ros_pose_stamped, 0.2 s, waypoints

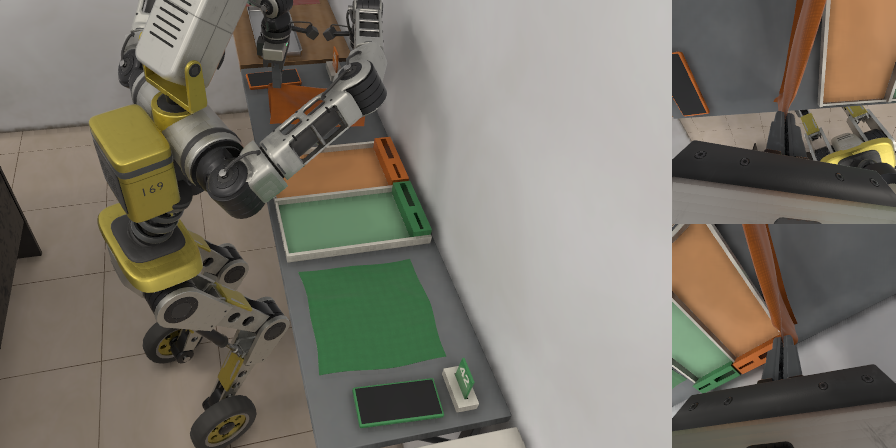R 503 -1 1019, 0 0 -100, 64 77 0, 2. L 345 130 1018, 0 0 -100, -64 -77 0, 2. Base. Camera -284 -948 1845, 42 53 -73, 82 -57 6
right_pose: {position: {x: 0.5027, y: -0.0012, z: 1.0193}, orientation: {x: 0.342, y: 0.940, z: -0.001, w: 0.002}}
right_gripper: {position: 0.0023}
left_pose: {position: {x: 0.3450, y: 0.1304, z: 1.0183}, orientation: {x: -0.940, y: 0.340, z: -0.001, w: 0.002}}
left_gripper: {position: 0.0021}
base: {forward: 0.0000, left: 0.0000, turn_left: 0.000}

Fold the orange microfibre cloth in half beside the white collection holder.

right_pose: {position: {x: 0.5060, y: -0.0057, z: 1.0111}, orientation: {x: 0.260, y: 0.966, z: -0.001, w: 0.001}}
right_gripper: {position: 0.0000}
left_pose: {position: {x: 0.3282, y: 0.0993, z: 1.0102}, orientation: {x: -0.965, y: 0.261, z: 0.000, w: 0.002}}
left_gripper: {position: 0.0000}
base: {forward: 0.0002, left: 0.0000, turn_left: 0.000}
